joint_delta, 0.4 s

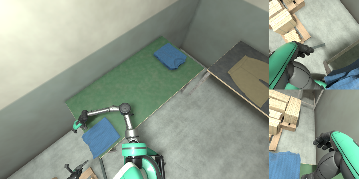R joints 101 84 -86 96 107 -56 -7, 537 -377 176, -1 21 -98, 94 33 6, 80, tips 15 -1 124, 21 94 125, 4 94 125, -12 95 122, -27 92 108. L joints 89 15 -83 81 76 -78 104, 521 -95 71, -35 -53 -77, -72 -37 58, 96, tips 15 12 123, 21 -104 125, 4 -106 126, -13 -107 122, -28 -104 102. Torso joints 208. Base. Camera 9 -211 1366, 2 -42 -91, -100 3 -4

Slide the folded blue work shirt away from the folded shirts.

R499500499499500501499499t500500500i500500500m500500500r500500500l499503498 L450511504482527540561500t500500500i500497500m500500500l500500500 B500500500
